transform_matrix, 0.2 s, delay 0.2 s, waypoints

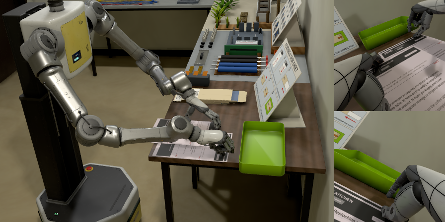R 818 -183 24, 42 19 -89, 90 3 43, 10, tips 16 32 133, 17 70 135, 7 47 81, -11 43 71. L 650 10 -2, -5 -34 -94, -99 12 1, 104, tips 6 40 114, 25 -143 112, 6 -143 113, -12 -144 108. Base. Camera 1047 -1528 1000, -29 82 -49, 95 29 -7
right matrix: -0.108 0.901 0.420 0.818 0.982 0.031 0.187 -0.183 0.156 0.433 -0.888 0.024; gripper: 0.010; thumb: 0.016 0.032 0.133; index: 0.017 0.070 0.135; middle: 0.007 0.047 0.081; ring: -0.011 0.043 0.071
left matrix: -0.111 -0.993 -0.048 0.650 -0.933 0.121 -0.338 0.010 0.341 0.007 -0.940 -0.002; gripper: 0.104; thumb: 0.006 0.040 0.114; index: 0.025 -0.143 0.112; middle: 0.006 -0.143 0.113; ring: -0.012 -0.144 0.108
base: 0.000 0.000 0.000

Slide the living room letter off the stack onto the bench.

right matrix: -0.107 0.901 0.420 0.818 0.982 0.030 0.187 -0.184 0.156 0.432 -0.888 0.021; gripper: 0.019; thumb: 0.015 0.024 0.135; index: 0.016 0.070 0.136; middle: 0.007 0.047 0.080; ring: -0.011 0.043 0.072
left matrix: -0.110 -0.992 -0.054 0.633 -0.933 0.122 -0.339 0.042 0.343 0.013 -0.939 -0.006; thumb: 0.006 0.039 0.115; middle: 0.007 -0.143 0.112; ring: -0.013 -0.141 0.109
